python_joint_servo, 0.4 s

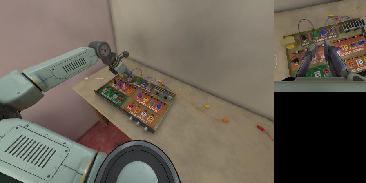R joints -80 107 84 113 60 56 21, 727 52 149, 35 -44 -83, -78 -63 0, 24. Torso joints 621. Base. Camera 234 1 548, 67 0 -75, 0 -100 0
arm.servo_j([-1.390, 1.871, 1.466, 1.965, 1.050, 0.982, 0.368])
arm.gripper.move(0.024)
torso.move(0.621)
base.move(0.000, 0.000, 0.000)

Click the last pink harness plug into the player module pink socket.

arm.servo_j([-0.817, 1.985, 1.534, 1.648, 1.081, 1.431, 0.406])
torso.move(0.620)
